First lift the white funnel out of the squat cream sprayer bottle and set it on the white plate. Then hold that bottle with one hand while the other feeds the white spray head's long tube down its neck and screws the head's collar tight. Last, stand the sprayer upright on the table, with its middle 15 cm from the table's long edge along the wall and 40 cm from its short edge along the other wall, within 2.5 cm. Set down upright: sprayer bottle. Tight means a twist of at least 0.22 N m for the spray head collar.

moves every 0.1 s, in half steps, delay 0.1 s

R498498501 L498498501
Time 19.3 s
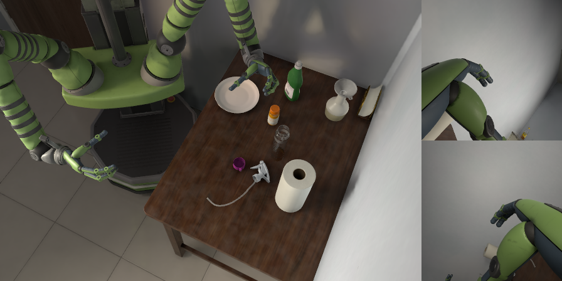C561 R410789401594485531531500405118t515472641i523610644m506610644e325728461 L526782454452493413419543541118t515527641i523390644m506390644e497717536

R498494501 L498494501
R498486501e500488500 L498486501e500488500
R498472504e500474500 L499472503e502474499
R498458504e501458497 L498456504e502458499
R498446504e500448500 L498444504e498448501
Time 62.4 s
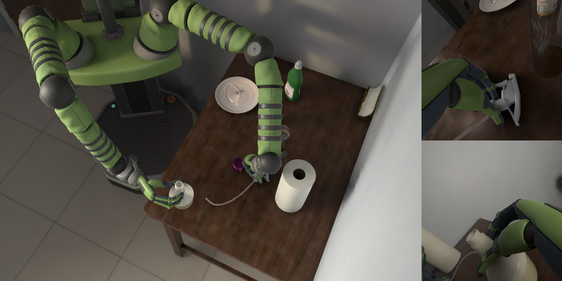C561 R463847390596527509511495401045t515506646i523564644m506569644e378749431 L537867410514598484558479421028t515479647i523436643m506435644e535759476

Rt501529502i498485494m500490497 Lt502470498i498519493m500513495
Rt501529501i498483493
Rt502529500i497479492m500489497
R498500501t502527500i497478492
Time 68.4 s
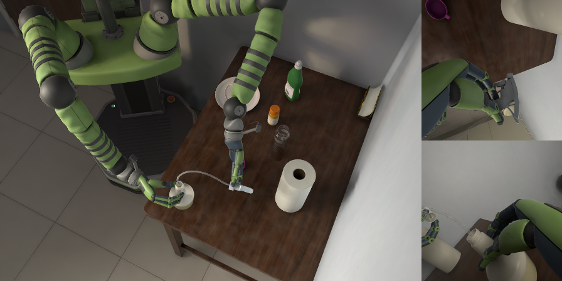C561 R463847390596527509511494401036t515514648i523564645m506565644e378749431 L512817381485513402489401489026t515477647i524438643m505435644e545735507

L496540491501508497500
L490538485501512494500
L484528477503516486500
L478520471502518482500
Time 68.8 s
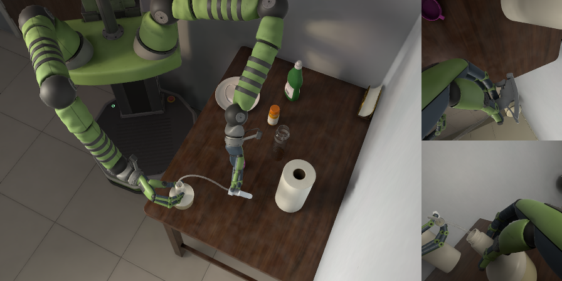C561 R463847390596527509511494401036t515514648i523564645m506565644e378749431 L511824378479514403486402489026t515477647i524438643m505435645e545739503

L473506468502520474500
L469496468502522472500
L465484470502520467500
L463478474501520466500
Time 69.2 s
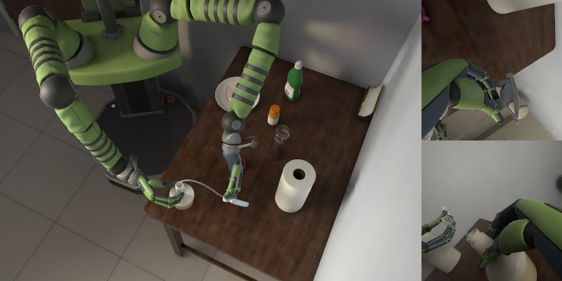C561 R463847390596527509511494401036t515514648i523564645m506565644e378749431 L506824373470519406470405490026t515477647i524438643m505435644e540735495

L460474481497518463500
Rt503525500m499490497 L460474484495518465500e481488472
L459472489492516464500
L460470491492514464500
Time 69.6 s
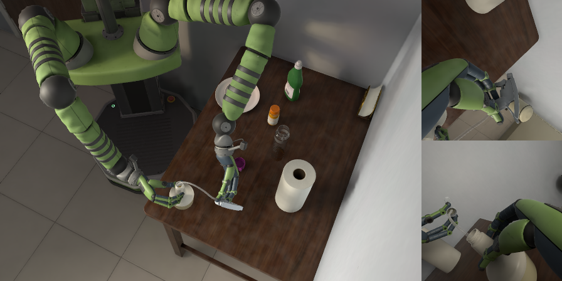C561 R463847390596527509511494401036t515514648i523564645m506565644e378749431 L499821370465524410450413497026t515477647i524438643m505435644e537732490

L461472496490514464500
L457472498488514465500
L458474502485512464500
L457474505483512465500
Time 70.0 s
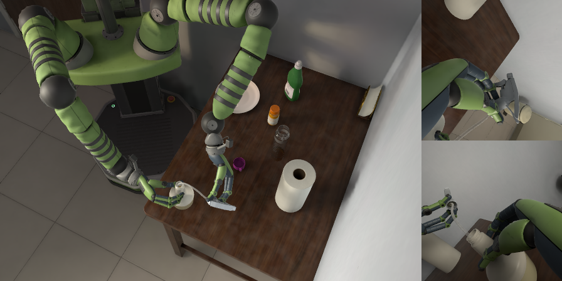C561 R463847390596527509511494401036t515514648i523564645m506565644e378749431 L492817369463526411433426506026t515477647i524438643m505435644e535730487

L458476509483512465500
L459480511482512466500
L459482514480510468500
L458484517476510468500
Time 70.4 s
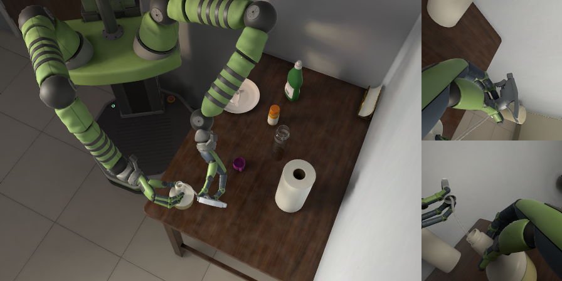C561 R463847390596527509511494401036t515514648i523564645m506565644e378749431 L486813370462525411421442518026t515477647i524438643m505435644e533732484

L460486520474508469500
L463490523472508470500
L464492525472508473500
L466494528470508474500
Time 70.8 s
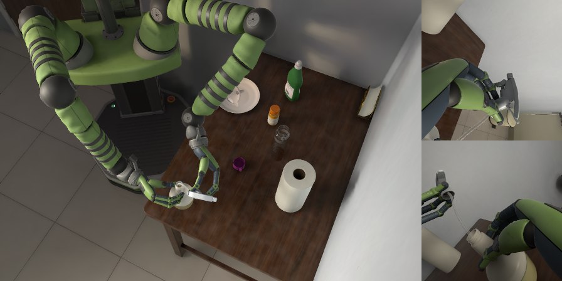C561 R463847390596527509511494401036t515513648i523564645m506565644e378749431 L480811374461518410413460530026t515477647i524438643m505435644e534737481

L469496529469506475500
L470498530467506477500e507562485
L473502531466506479500
L474506533466506479500
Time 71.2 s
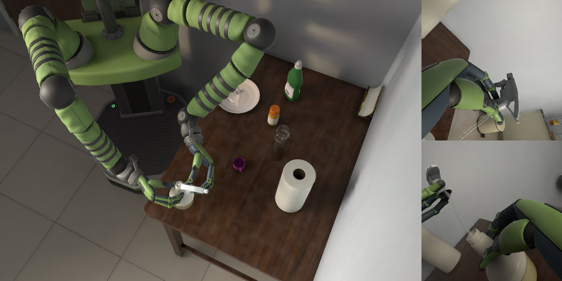C561 R463847390596527509511494401036t516513648i523564645m506565644e378749431 L475811378459507409410479539026t515477647i524438643m505435644e534746479

L477512533466506482500
L478518532464508483500
L480528531468508488500
L482538530472510490500
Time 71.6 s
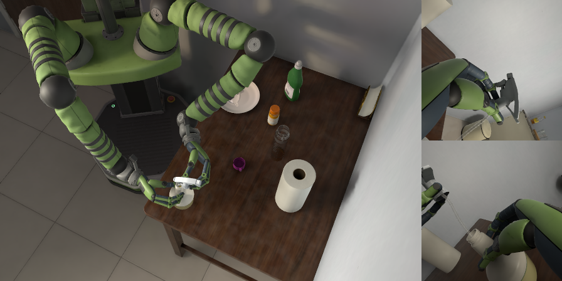C561 R463847390596527509511494401036t516513648i523563645m506565644e378749431 L471813383456493411411496545026t515477647i524438643m505435644e535757477

L480548528479510495500
L482552527485508496500
Rt501525500i498480492m500491497 L481554522490506500500
L482552520t500472498i497516494m501514494
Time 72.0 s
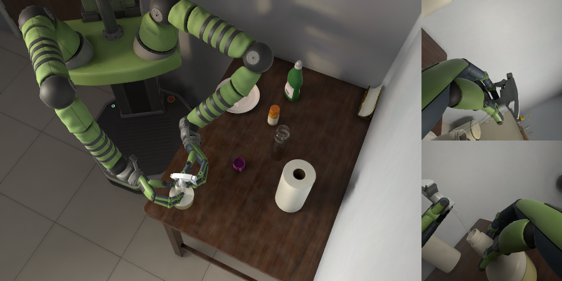C561 R463847390596527509511494401036t515513648i523563645m506565644e378749431 L468820388451486414413504549026t515477647i524438643m505435645e534769475

L482548517
L481542515
L483536514
L484528511t503476499i497514495m500514494
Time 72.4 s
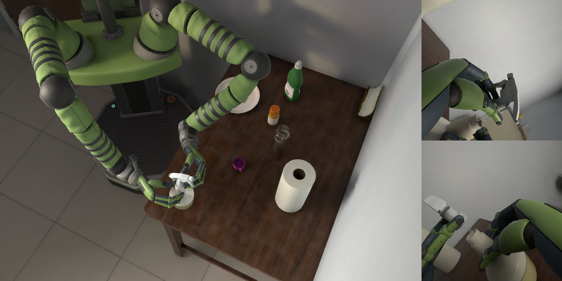C561 R463847390596527509511494401036t515513647i524563645m506565644e378749431 L465828390451484414413504549026t514477647i524438643m506434645e532776474

L487520509t503475499i497515495m500515494
L490512507t503473498i497516494m500515493
hold
L497502502
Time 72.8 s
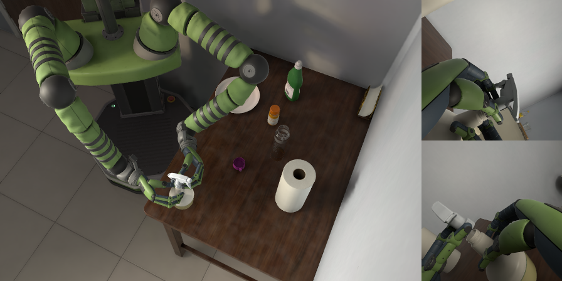C561 R463847390596527509511494401036t515513647i524563645m506565644e378749431 L464831391451484414413504549026t515477647i524438644m507434645e531779474

hold
hold
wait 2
L498498504502500499500
L499498506503500498500
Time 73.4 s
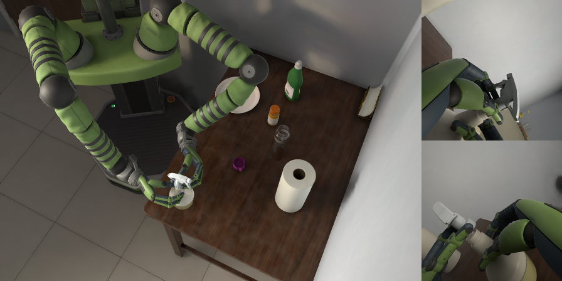C561 R463847390596527509511494401036t515513647i524563645m506565644e378749431 L464831391451484414413504549026t515477647i524438644m507434645e531779473

L497498507507500495500
L498500508508500494500
Rt503525500 L497502507508500494500t503473498
L497506507507500495500
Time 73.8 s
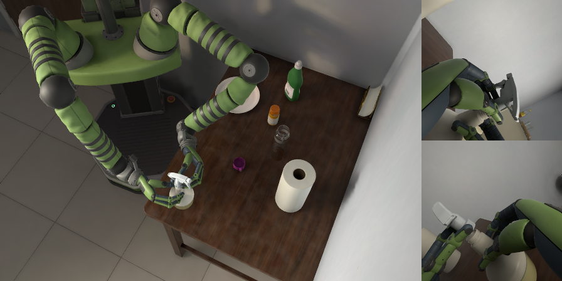C561 R463847390596527509511494401036t515513647i524563645m506565644e378749431 L464831392450488414413504550026t515477647i524438644m507434645e532777474

L498508504505500497500
L498510504
L499510503
L499512503
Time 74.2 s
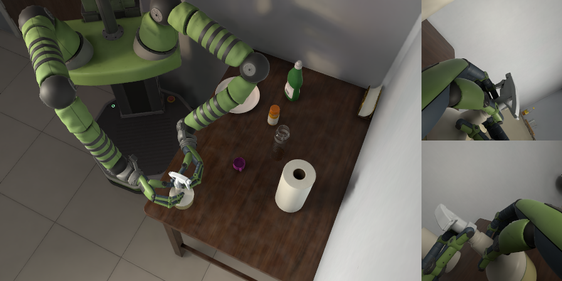C561 R463847390596527509511494401036t516513647i524563645m506565644e378749431 L463833392450491414413504550026t516477647i524437644m507434645e532777473

R498498501 L499512503
L499512503
L501512504502504499500
L502512503503508501500
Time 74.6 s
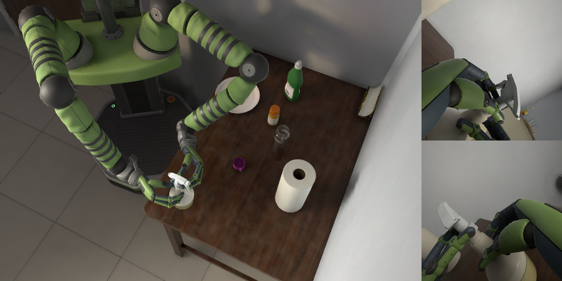C561 R463847390596527509511494401036t516513647i524563645m506565644e378749431 L463833392450490414414505550026t517476647i524437644m507434645e531778473

L505512504503518501500t500472498i496518493m499513495
L508510502503526501500
L509510499503536501500
L511510498504542499500
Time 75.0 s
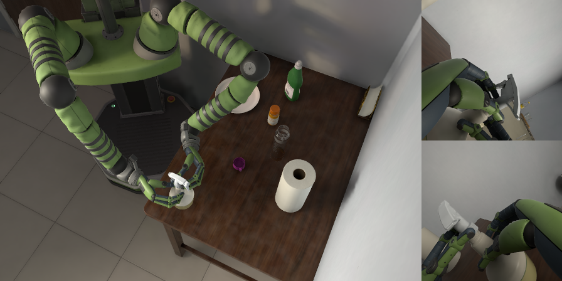C561 R463847390596527509511494401036t516513647i524563645m506565644e378749431 L463833392441490420419506559025t517475647i525437644m507434645e533773474

L512510497504546499500
L512510497504546499500
L508500494503548501500
L508500494502548499500
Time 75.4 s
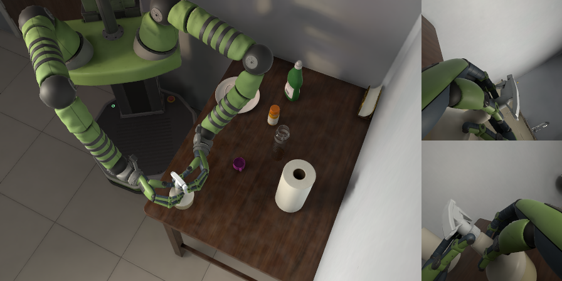C561 R463847390596527509511494401036t516513647i524563645m506565644e378749431 L464835392422491438437505578025t515475647i524437644m506434645e534766475

L507500493502548499500
L507500493502546499500
L506500491502546499500
L506500491500546500500
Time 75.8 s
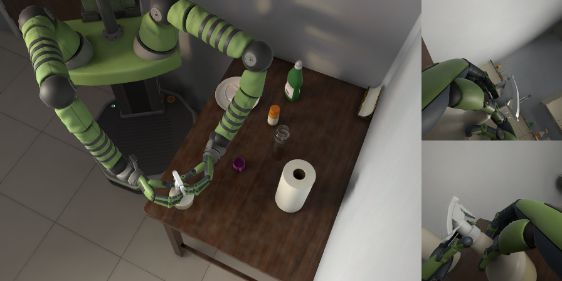C561 R463847390596527509511494401036t516513647i524563645m506565644e378749431 L465835392408491461460505592025t515475647i524437644m506434645e532762473

L505500489500548500500
L503500491502548499500
L502500489502548499500
L502500489502546499500
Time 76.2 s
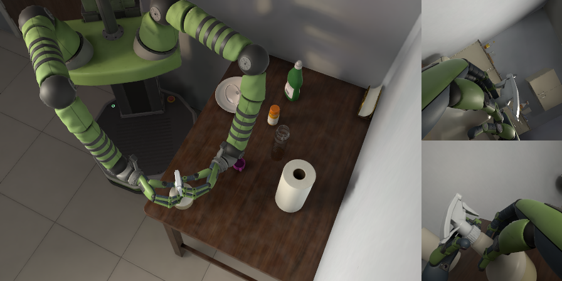C561 R463847390596527509511494401036t516513647i524563645m506565644e378749431 L465835391401491487487505599025t515475647i524437644m506434645e527762467

L500502490502544499500
L500502493502538499500t503472498i497517493
L499502496502530499500
L501500497502520499500
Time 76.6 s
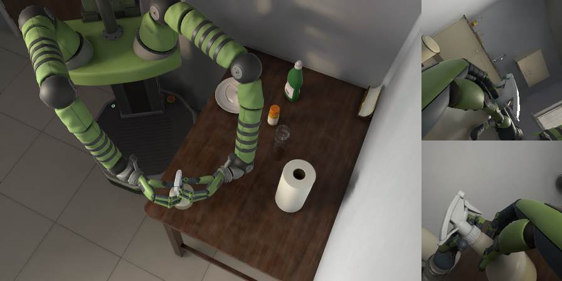C561 R463847390596527509510494401036t516513647i524563645m506565644e378749431 L466835391401491511511505599025t516475648i524437644m506434645e521766461

L499500498
hold
hold
hold
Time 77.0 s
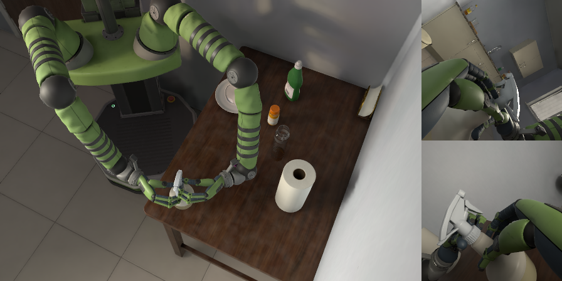C561 R463847390596527509510494401036t516513647i524563645m506565644e378749431 L466835391402491518517505598025t516475648i524437644m506434645e520767460

Rt503531499i496477490m500489496 Lt502486499i498509497m500507497
Rt503533499i496476490 Lt500500499i500501500m500501500
Lt500501500i500499500m500499500
Rm499489496 Lt500501501i500498500m500498500
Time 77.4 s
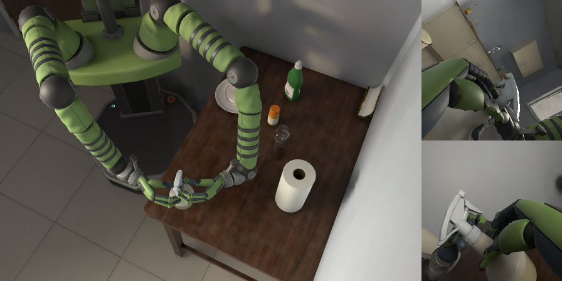C561 R463847390596527509510494401036t516514647i524564645m507565644e378749431 L466835391402491518517505598028t516478647i524436644m506433646e520767460

Ri496475489 Lt500501501i499498500m500498500
R498498501500500500500 Lt500502500i499498499m500498499
Lt500511499i499492500m500493499
Lt500516498i499485499m500490498
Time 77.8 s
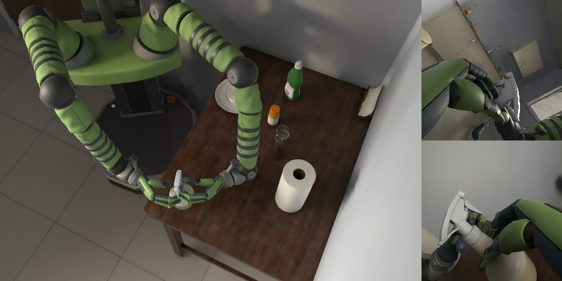C561 R463847390596527509510494401036t516514647i524563645m506565644e378749431 L466835391402491518517505598032t516479648i524434644m506430645e520767460

Lt499514498i498485500m500493499
Li499494500
Lt500504499
Li501501500m500501500
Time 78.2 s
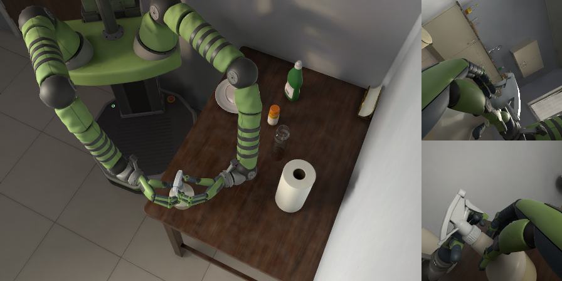C561 R463847390596527508510494401036t516514647i524563645m506565644e378749431 L466835391402491518517504598058t515494646i522420644m506422644e520767460

Li501501500
Li501501500
Li500501500
hold
L501498502
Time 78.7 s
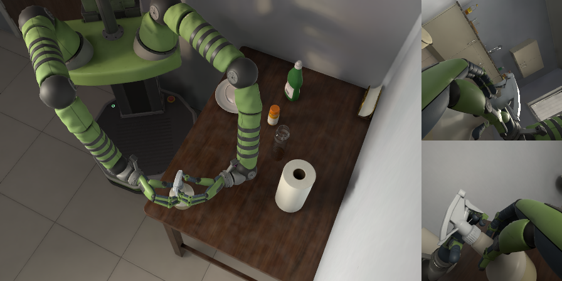C561 R463847390596527509510494401036t516514647i524563645m506565644e378749431 L466835391402491518517504598058t515496646i523422644m506423644e520767460

L506496501
L516496499
L529492497
L541490496501498497500
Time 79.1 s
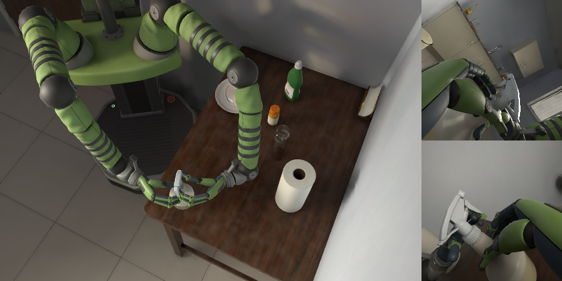C561 R463847390596527509510494401036t516514647i524564645m506565644e378749431 L469835390402491518517504598058t515496646i523423643m506423644e520767460

L547484497501496494500
L545478498503490491500
L537472501505482487500i501496501
L525468507508474480500
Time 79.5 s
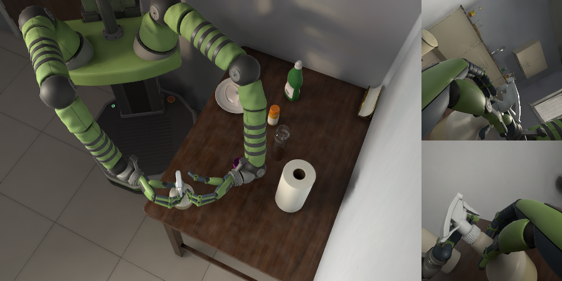C561 R463847390596527509511494401035t516515647i524564645m506566644e378749431 L476832390401495513513502599058t515496646i523423644m506423644e523763462

L509468516510470476500
L497466521511466470500
L491466523513466469500i500501500
L490466524513464469500e506384547
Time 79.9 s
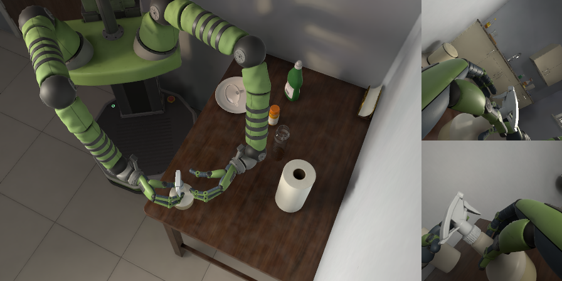C561 R463847390596527509511494401035t516515647i524564645m506566644e378749431 L477828391401510494494495600058t515496646i523422644m506423644e526744469

L488466525513464469500e501392548
L488466525513464469500
L487464523513466469500
L486464522513466469500
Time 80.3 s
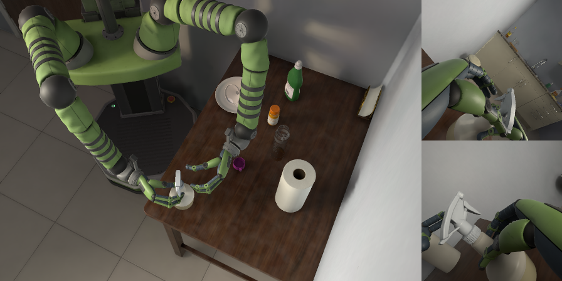C561 R463847390596527509511494401035t516515647i524564645m506566644e378749431 L476824394407528475471491595058t515496646i523423644m506423644e525725477

L486466522513466469500
L486466522513464469500
L483466521513464469500
L483466521515464468500
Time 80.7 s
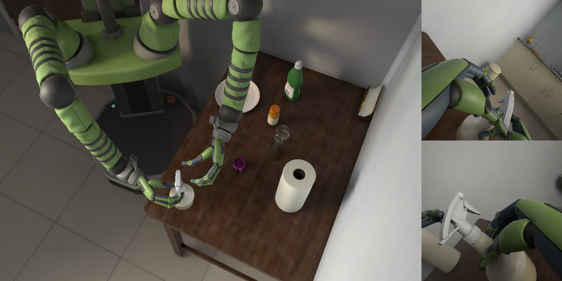C561 R463847390596527509511494401035t516515647i524564645m506566644e378749431 L475819396421546460451491587058t515496646i523423644m506423644e518709482

L485468520515464468500
L484468519515464468500
L482470517514464471500
L483472514515464473500
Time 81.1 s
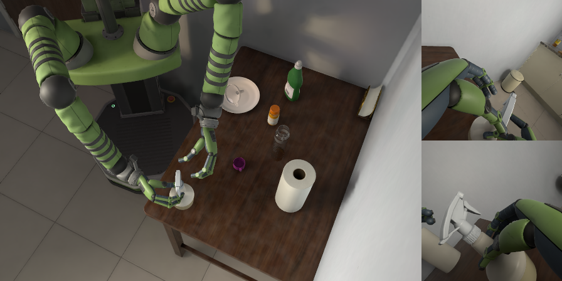C561 R463847390596527509511494401035t516515647i524564645m506566644e378749431 L473815399440562450433494574058t515496646i523423644m506423644e505696483

L482474510518462473500
L479478505520462476500
L476482500522462480500
L474486494525460483500
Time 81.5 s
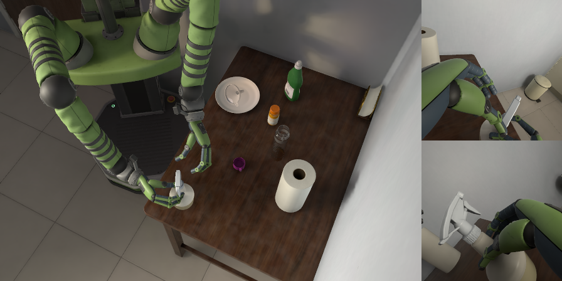C561 R463847390596527509511494401035t516515647i524564645m506566644e378749431 L471812400460575447418497557058t515496646i523423644m506423644e489687483

L474488491526460485500
Rt504532499m500488495 L472488488527460486500
L472488488528460488500
L473488485528460488500
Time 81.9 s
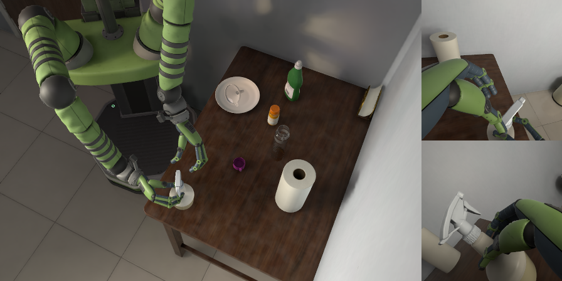C561 R463847390596527509511494401035t516515647i524564645m507566644e378749431 L469811398478585452407497537058t515496646i523423644m506423644e472682481

L474492484526460489500
L477494484528460491500
L480496485530460494500
R499498503 L484496484529460497500
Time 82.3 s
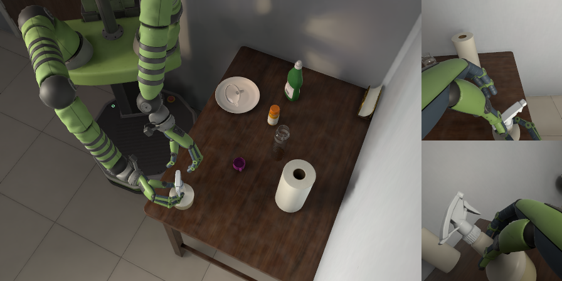C561 R463847390596527509510494401035t516515647i524564645m507566644e378749431 L466810396493593463401498514058t515496646i523423644m506423644e460683477

L488498482530460501500
L492500481530460501500
L491500480531460503500
L494502480529462504500
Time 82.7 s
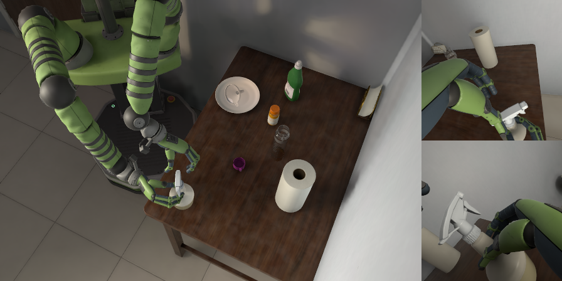C561 R463847390596527508510494401035t516515647i524564645m507566644e378749431 L465811393500598479400497490058t515496646i523423644m506423644e458689469

L494502480529462504500
L495512482527466504500
L494522485522470504500
R498498501 L495538489517478503500
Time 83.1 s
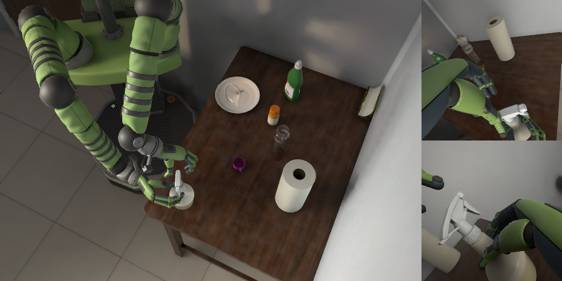C561 R463847390596527508510494401036t516515647i524564645m507566644e378749431 L464813390500600495405498470058t515496646i523423644m506423644e457698460

L498554494511484502500
L498568497
L500578500503496501500e484554462
L498576501e485548467
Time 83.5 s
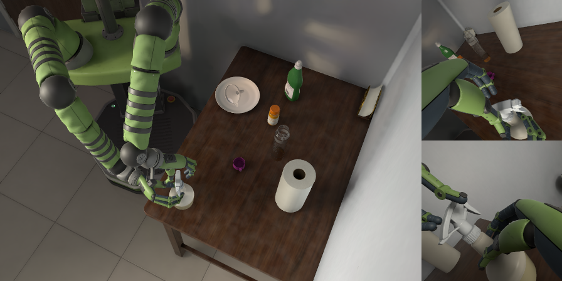C561 R463847390596527508510494401035t516515647i524564645m507566644e378749431 L463823390499600500407499463058t515496646i523423644m506423644e456707453

L499568503
L498552501
L499538503
L498522501
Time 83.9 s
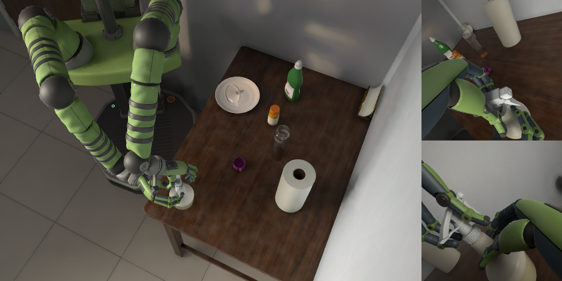C561 R463847390596527509510494401035t516515647i524564645m507566644e378749431 L463833390499600500407499463058t515496646i523423644m506423644e454712450

hold
Lt499500500
hold
hold
